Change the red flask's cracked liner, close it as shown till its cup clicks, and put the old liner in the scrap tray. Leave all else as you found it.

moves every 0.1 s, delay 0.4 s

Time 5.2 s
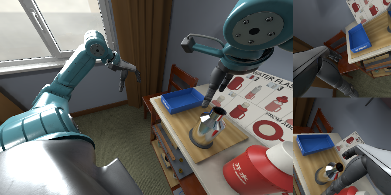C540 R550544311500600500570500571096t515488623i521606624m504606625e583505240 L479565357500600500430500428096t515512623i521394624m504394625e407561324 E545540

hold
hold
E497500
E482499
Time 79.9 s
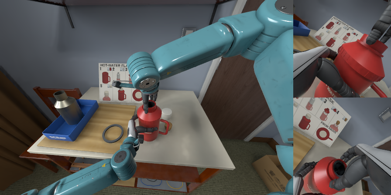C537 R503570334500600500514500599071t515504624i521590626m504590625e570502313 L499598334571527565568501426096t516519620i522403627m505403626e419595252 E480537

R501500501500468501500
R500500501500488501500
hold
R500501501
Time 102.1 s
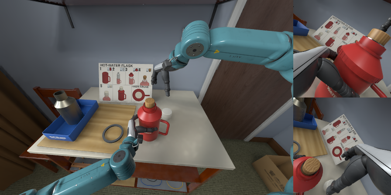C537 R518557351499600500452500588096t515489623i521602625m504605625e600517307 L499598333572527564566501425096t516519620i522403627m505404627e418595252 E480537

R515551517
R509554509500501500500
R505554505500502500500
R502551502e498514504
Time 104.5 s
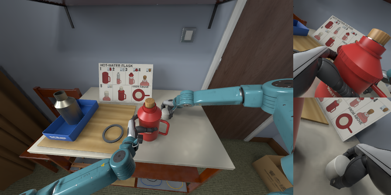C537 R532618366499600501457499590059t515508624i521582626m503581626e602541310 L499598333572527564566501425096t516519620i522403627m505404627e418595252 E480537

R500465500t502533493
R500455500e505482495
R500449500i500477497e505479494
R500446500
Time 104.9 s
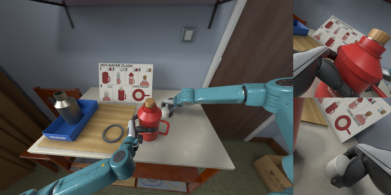C537 R532612366499600501457499590057t515511624i521584625m504583625e603539309 L499598333572527564566501425096t516519620i522403627m505404627e418595252 E480537

R499446500
R496446497
R493447494
R489449488
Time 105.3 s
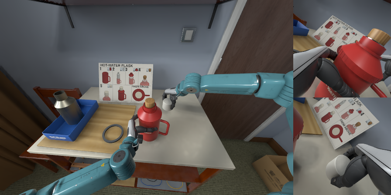C537 R532591366499600501457499590057t515511624i522583625m503582625e606531307 L499598334572527564566501425096t516519620i522403627m505404627e418595252 E480537

R484452483e493479500
R478458477e488476502
R472465472
R468474467
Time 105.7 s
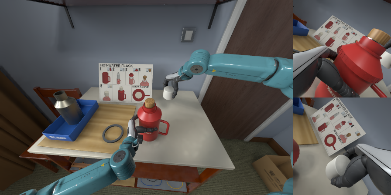C537 R530572364499600501457499590057t515511624i522583626m504582625e606526306 L499598334572527564566501425096t516519620i522403627m505404627e418595252 E480537

R465481464
R464489462
R464497463e475480506
R472510471
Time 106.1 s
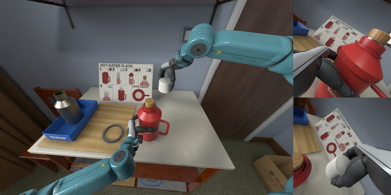C537 R521555353499600501457499590057t515511624i522583626m504582625e601517306 L499598334572527564566501425096t516519620i522403627m505404627e418595252 E480537

R481521480
R491525490
R497521497
R499512500
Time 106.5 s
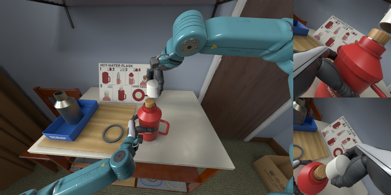C537 R506552338499600501457499590057t515511624i522583626m504582625e592509309 L499598333572527564566501425096t516518620i522403627m505404627e418595252 E480537

hold
hold
hold
R500500502497500498500
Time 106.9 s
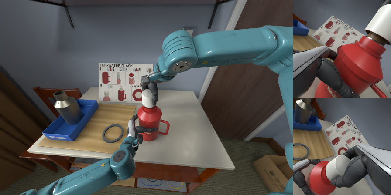C537 R503561334499600500457499590057t515511624i522583626m504582625e588510311 L499598333572527564566501425096t516519620i522403627m505404627e418595252 E480537

R500501505491500495500
R499502505489500494500
R498504504491500496500
R499504501495500498500t504533493i498478496
R501503498498500499500
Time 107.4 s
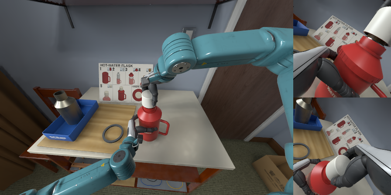C537 R503561334501600497457503590057t515511624i522583626m504582625e586510312 L499598333572527564566501425096t516518620i522403627m505404627e418595252 E480537

R502502497
R502502497501500501500
R502504497503500502500
R502505497506500503500
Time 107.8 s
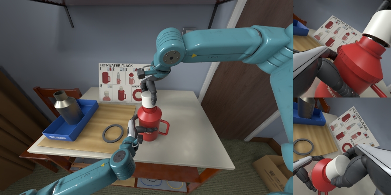C537 R502562335506599486457515589057t515511624i522583625m504582625e584510313 L499598333572527564566501425096t516519620i522403627m505404627e418595252 E480537

R501505497507500503500
R501505498506500503500e505499497
R501506499505500503500t501533493
R501506499504500502500
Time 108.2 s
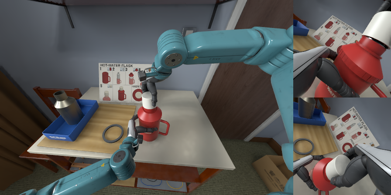C537 R503563334504599490457511590056t516511624i521584625m503582625e586511313 L499598333572527564566501425096t516519620i522403627m505404627e418595252 E480537

R500506499503500501500
R499506500
R500506501
R500506500
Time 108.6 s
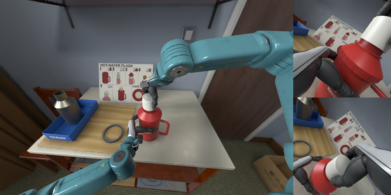C537 R503566334500600499457501590056t516511624i521583625m503582625e588512312 L499598333572527564566501425096t516519620i522403627m505404627e418595252 E480537

R500507500
R500510500
R501512500
R501513500
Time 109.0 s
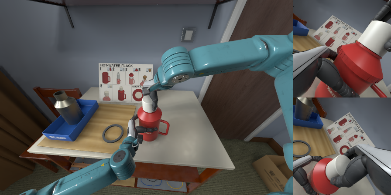C537 R503567334499600501457499590056t516511624i521583625m503582625e588512313 L499598333572527564566501425096t516519620i522403627m505404627e418595252 E480537

R500500501500500500500
R500500501499500500500
hold
hold
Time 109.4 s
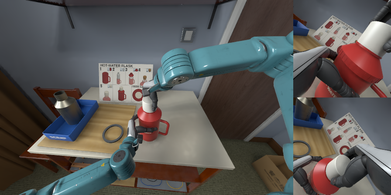C537 R503568334499600501457498590056t515511624i520583625m503582625e588513313 L499598334572527564566501425096t516518620i522403627m505404627e418595252 E480537

hold
hold
R500500500
hold
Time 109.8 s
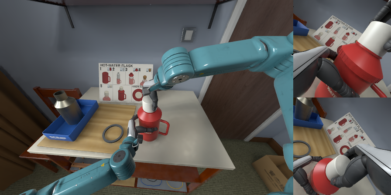C537 R503568334499600500457499590056t515511624i520583625m503582625e588513313 L499598333572527564566501425096t516518620i522403627m505404627e418595252 E480537

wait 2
R500501500t501527495i500483498m501491498 Lt498486503i499518502m500514499
R500502500500499500500t500511500i500493500m500497500 Lt498495501i500507501m500505500
Rt500499500i500501500m500501500 Lt500501500i500499500m500499500
Rt500499500i500501500m500501500 Lt500502499m500499500
Rt500499500i500502500m500502500 Lt500502499i500499500m500499500
R501499500t500498500i500502500m500502500 L500500501t500502498i500499500m500498500
R501488500t500495500i500505500m500505500 Lt499503498i500496498m500494500
R500474500500501500500t500490500i500510500m501510500 L499499499t499508494i499484491m500482493
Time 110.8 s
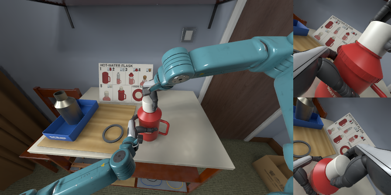C537 R503568334499600500456499590060t516509625i521584625m503583625e588513313 L499598333572527564566500425096t516520620i522400626m505402626e418595252 E480537

R500463500t500487500i500514500m501514500 L493495493t498513488i499473483m500479489e495504492
R500458500i500510500 L485491487i499476483m499480487e489507484
R499463499i500504500 L476487480t500506493i500487489m499487490e478503480
R499473500 L470484475t500500499i500497497m500492494e470497480
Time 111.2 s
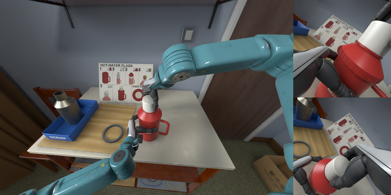C537 R503563334499600500457499590070t515504625i521590625m503588625e588511312 L499598333572527564566500425096t516525616i522396625m505395626e418595252 E480537

R500486500 L470483474t501498503e469493481
L473485477i500500501m500498499e472492482
L479488482t500498502e478492486
L485491487t500499501
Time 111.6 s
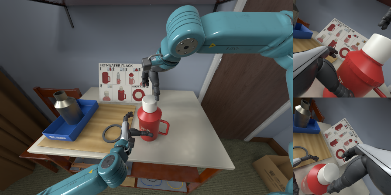C537 R503548334499600500457499590090t515494624i521600625m504599625e588505309 L490593325572528564566500425096t515536606i521374609m504375612e410596244 E480537

L492495494
hold
L500500500
hold
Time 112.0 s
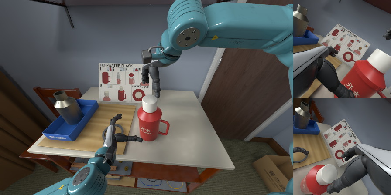C537 R503547333499600500457499590090t515494624i521600625m504599625e588505309 L482588318572528564566500425096t515534609i521373610m504373611e401593239 E480537

hold
hold
hold
hold
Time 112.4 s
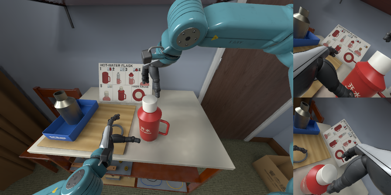C537 R503547333499600500457499590090t515494624i521600625m504599625e588505309 L480587317572527564566500425096t515533610i521373610m504373611e399592238 E480537

hold
hold
hold
hold
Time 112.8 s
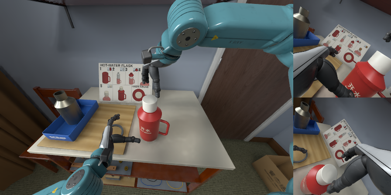C537 R503547333499600500457499590090t515494624i521600625m504599625e588505309 L480587317572527564566500425096t515533610i521373610m504373611e399592238 E480537

done
